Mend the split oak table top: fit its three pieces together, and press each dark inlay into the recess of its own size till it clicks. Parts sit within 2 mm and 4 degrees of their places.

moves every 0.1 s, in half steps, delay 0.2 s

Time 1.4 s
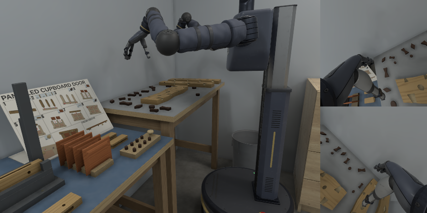C516 R524500636500600500405500531096t515488623i521606624m504606625r487607622l472604602e606498659 L471510530501600500595500469096t515512623i521394624m504394625r487393622l472396602e509497450

hold
R500494500 L500494500
R500480500e500482500 L500480500e500482500
R500468500e503466501 L500466500e500466500
R502464499e503460501 L502464499e502462499
R502472499e503472501 L502474499e500472500
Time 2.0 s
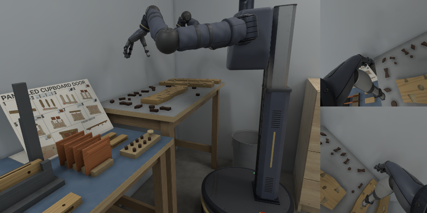C516 R524497636500600500405500531096t515488623i521606624m504606625r487607622l472604602e605496658 L471507530501600500595500469096t515512623i521394624m504394625r487393622l472396602e509495450

L500488500e500486500
hold
R500500500
hold
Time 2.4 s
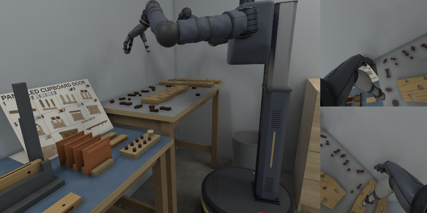C516 R524492636500600500405500531096t515488623i521606624m504606625r487607622l472604602e606490659 L471503529501600500595500469096t515512623i521394624m504394625r487393622l472396602e509489450

hold
B501500500
B509500502
B523500504
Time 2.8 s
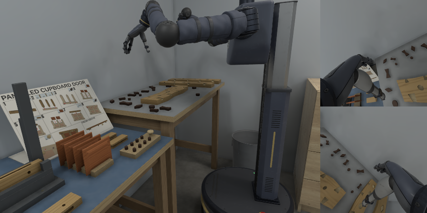C516 R524492636500600500405500531096t515488623i521606624m504606625r487607622l472604602e606490659 L471503530501600500595500469096t515512623i521394624m504394625r487393622l472396602e509489450

B532500505
B529500505
B516500504
hold
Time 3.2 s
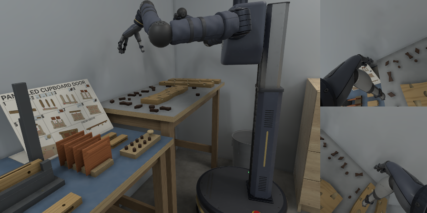C516 R513492638500600500405500530096t515488623i521606624m504606625r487607622l472604602e597490661 L461503531500600500595500470096t515512623i521394624m504394625r487393622l472396602e502489452

hold
hold
hold
hold
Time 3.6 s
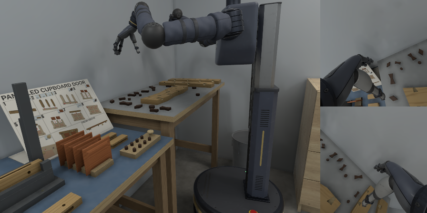C516 R510492638500600500405500530096t515488623i521606624m504606625r487607622l472604602e592490662 L459503531501600500595500470096t515512623i521394624m504394625r487393622l472396602e498489452

hold
hold
hold
hold
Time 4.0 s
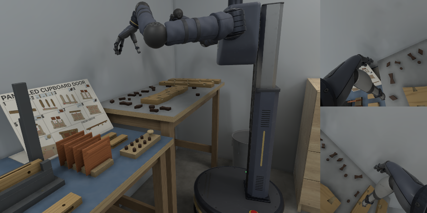C516 R509493639500600500405501530096t515488623i521606624m504606625r487607622l472604602e592490662 L458504531501600500595499470096t515512623i521394624m504394625r487393622l472396602e498489452

hold
L496504501
Ri501500500m501500500r500484501l500495502
Ri502500500r500456492l502471507
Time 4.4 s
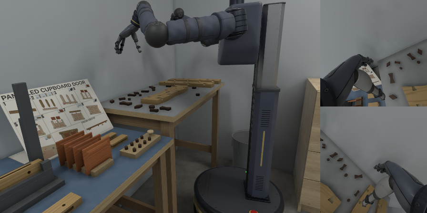C516 R511492638500600500405500530096t515488623i521606624m504606625r487607622l472604602e592490662 L460502531500600500595500470096t515512623i521394624m504394625r487393622l472396602e498489452

Ri502500500m502500500r502439465l506443491
Rr503454448l507443463
Rr502480459l504468453
Rr501497482l501494468
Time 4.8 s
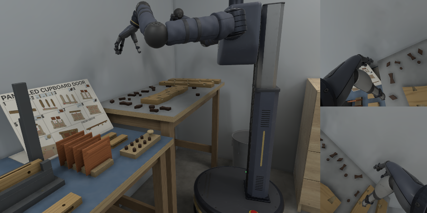C516 R511492638500600500405500530096t515488623i523605624m506606625r489548599l476556602e592490662 L459503531501600500595500470096t515512623i521394624m504394625r487393622l472396602e498489452

Rl500501489
Rr500501496l501501497
R501500497
R497504492497498499500l500500499
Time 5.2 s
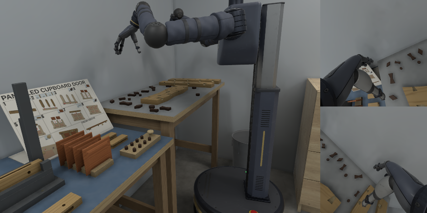C516 R510492638500600500405500530096t515488623i523606624m506606625r490539570l479539561e592490662 L459503531501600500595499470096t515512623i521394624m504394625r487393622l472396602e498489452

R493510486493494500500
R490512478486492500500
R488516467481490500500e503502501
R487518458478486500500e503502501
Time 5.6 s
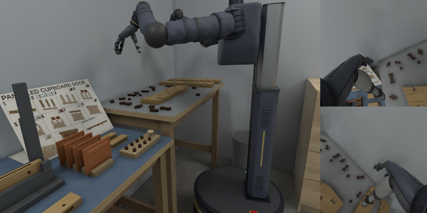C516 R509494636500600496404501527096t515488623i523606624m506606625r490540567l479539560e591491662 L459503531501600500595500470096t515512623i521394624m504394625r487393622l472396602e498489452

R487518451472484501500e502508499
R483520442465484501500e502512499
R483518434460486500500e499512498
R484514429455486501500e502514499
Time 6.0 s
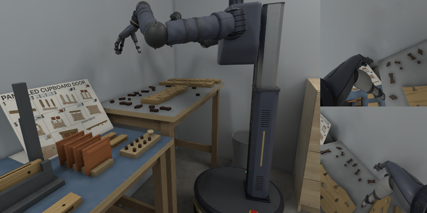C516 R506497625501597477401505516096t515488623i523606624m506606625r490540567l479539560e591492662 L459503531501600500595500470096t515512623i521394624m504394625r487393622l472396602e498489452

R485508426448488501500e501516497
R485500426442490500500e501518497
R483490430435494499500e503516498
R480482437430500496500e502520496
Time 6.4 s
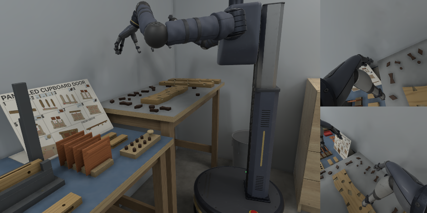C516 R503499608505583444400509503096t515488623i523606624m506606625r490540567l479539560e591495661 L459503531501600500595500470096t515512623i521394624m504394625r487393622l472396602e498489452

R476474449426506493500e501524494
R468468466422512491500e504524495 L500500500
R459466484420520488500e505520497
R450468504417526483500e507524496
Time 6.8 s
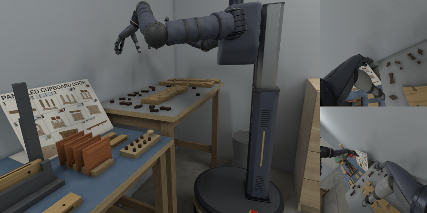C516 R498493594506542410401512499096t515488623i523606624m506606625r490540567l479539560e591499660 L459503531501600500595500470096t515512623i521394624m504394625r487393622l472396602e498489452

R446474523415532477500e507522496
R446480535415534469500e507518496
R451484539414530461500e505514497
R459488536410526454500e503510498
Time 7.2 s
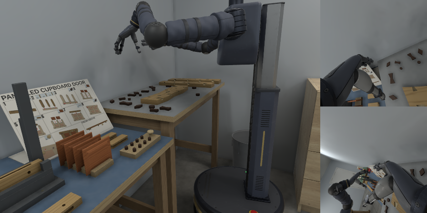C516 R486485596487481403405529507096t515488623i523606624m506606625r490540567l479539560e592504659 L459503531501600500595500470096t515512623i521394624m504394625r487393622l472396602e498489452

R466496529408522448500e504504499
R475510524407516442500e506500501
R479530519406514437500e504498502
R484552513408514433500
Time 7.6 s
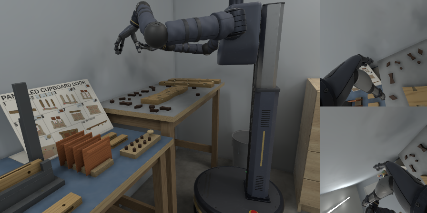C516 R476481605455436438423563491096t515488623i523606624m506606625r490540567l479539560e593506659 L459503531501600500595500470096t515512623i521394624m504394625r487393622l472396602e498489452

R493572507413514430500
R503592498418514427500e507496503
R517604486422514425500
R534610471425514422500
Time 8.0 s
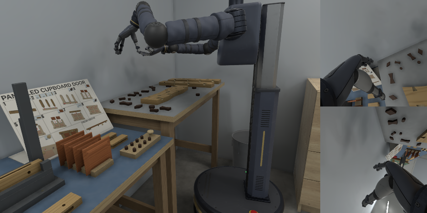C516 R472495609417445490457574448096t515488623i523606624m506606625r490540567l479539560e594505659 L459503531501600500595500470096t515512623i521394624m504394625r487393622l472396602e498490452

R548608457431514421500
R564604444436514420500
R579592434441514421500
R593582430448514421500e493494500
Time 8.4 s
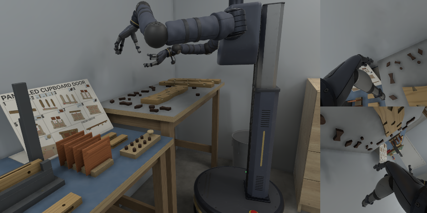C516 R480521603401504516488551415096t515488623i523606624m506606625r490540567l479539560e595505659 L459503531501600500595500470096t515512623i521394624m504394625r487393622l472396602e498489452

R602568429454512423500e494492502
R608556432461510425500e493494500
R611544437470510429500
R609530448478508433500
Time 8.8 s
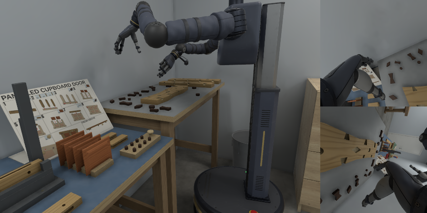C516 R502541587424563513499518402096t515488623i523606624m506606625r490540567l479539560e594505659 L459503531501600500595500470096t515512623i521394624m504394625r487393622l472396602e498489452

R605522455482506440500
R597514462488506446500
R587508469492504451500
R575502475494504458500e493494500
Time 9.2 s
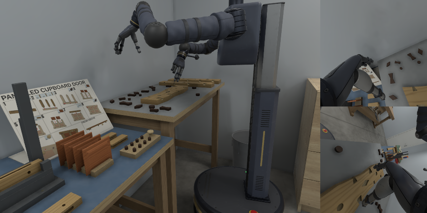C516 R528549576463593503498503400096t515488623i523606624m506606625r490540567l479539560e593505659 L459503531501600500595500470096t515512623i521394624m504394625r487393622l472396602e498489452

R563498483497502466500
R552498488499502472500
R538498492498500479500
R523498495500500488500
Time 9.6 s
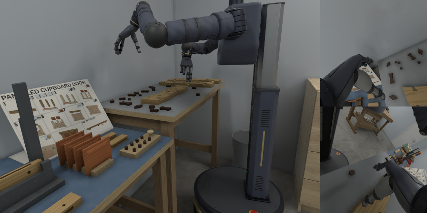C516 R545549571492600501496500400096t515488623i523606624m506606625r490540567l479539560e592504659 L459503531501600500595500470096t515512623i521394624m504394625r487393622l472396602e498489452

R509498499499500496500
R502500499499500498500
hold
R500500500
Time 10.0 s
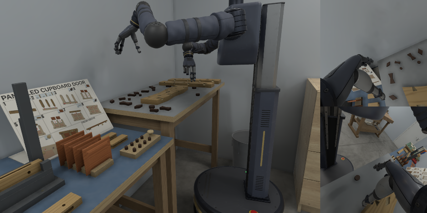C516 R549549570500600500496500400096t515488623i523606624m506606625r490540567l479539560e592504659 L459503531501600500595500470096t515512623i521394624m504394625r487393622l472396602e498489452

Rt500501500i500498501m500499500
R502498499t500509501i500488501m500491500 L504508488
R505498497t500512501i500486501m500488500 L505520468
R512498492498500501500t500514501i501489500m500488500 L509534444
R518500488497500499500t500510500i501490499m500488500 L511546426
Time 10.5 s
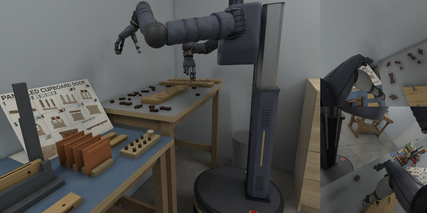C516 R549549570500600500496500400096t515490623i523601626m506603625r490540567l479539560e592504659 L459504530501600500595500470096t515512623i521394624m504394625r487393622l472396602e499490451

R521500489497500499500t500507500i500489500m500488500 L515550416
R521500489496500501500t500507500i500488500m500488500 L516552415
R519506490t500511500i500495500m500490500 L516554418
R516514492t500510500i500495500m500495500 L514552419
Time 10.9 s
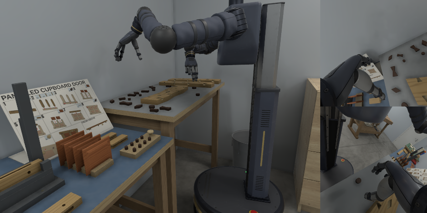C516 R553549568500600498496498400065t515506624i524584625m506587625r490540567l479539560e593505659 L462513515500600500595500470096t515512623i521394624m504394625r487393622l472396602e506495436

R513518494497500499500t500504500m500497500 L515552416
R509520496t500503500i500498500 L515552416
R508522497t501512498i499494499m500493498r500500498l500500499 L515552416
R505524497t500502500i500501500m500499500r500500499l501500500 L515552416
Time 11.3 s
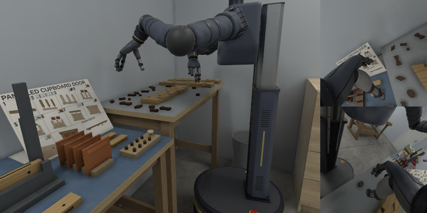C516 R556551566500600496496496400046t515516624i524577625m506578625r490540567l479539560e596506659 L465525497500600500595500470096t515512623i521394624m504394625r487393622l472396602e520497418

R503524498i500501500 L515554416
R503524501r500500501 L513554417
R502522499i500501500 L512544430
R500522500t500499500 L509530451
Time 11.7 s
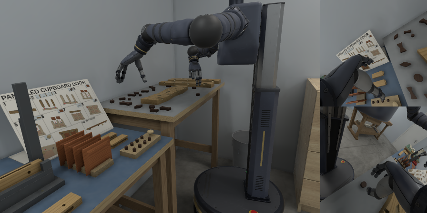C516 R558557565500600496496496400040t515520624i523575625m506575625r490540566l479539559e597508659 L468536478500600500595500470096t515512623i521394624m504394625r487393622l472396602e537491404

R500524500 L504516473
R501524502 L501506490
R500520500498500501500
R500514500
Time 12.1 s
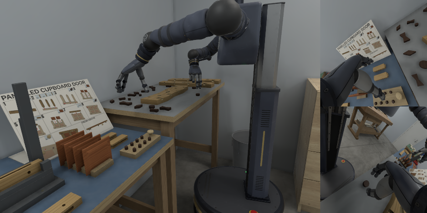C516 R558562565500600496496496400043t515518624i523576625m506576625r490540566l479539560e598510658 L470543467500600500595500470096t515512623i521394624m504394625r487393622l472396602e546484399

hold
R500502500
hold
hold
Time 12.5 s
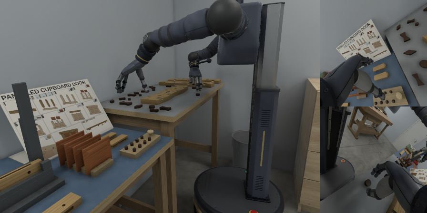C516 R558565565499600495496495400043t515518624i523576625m506576625r490540566l479539560e599511658 L470544467500600500595500470096t515512623i521394624m504394625r487393622l472396602e546484399

R500502500t500501500m500499500
R502512499t500505500i500495500m500495500
R501524497
R501526497t500505500m500495500
R500524500t500505499i500498500m500497499
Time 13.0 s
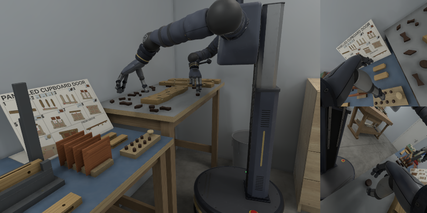C516 R558567565499600495496495400038t515520624i524574625m506573625r490540566l479539560e599512658 L470544467500600500596500470096t515512623i521394624m504394625r487393622l472396602e546484399

R500516500t502521494i499490498m500490496r500500498l500500498
Rt500505499i500497500m500497499r500500499l500500499
Rt501516495i499492498m500492498r500500498l500501498
Rt499489503i501504501m500504502r500500501l500500501
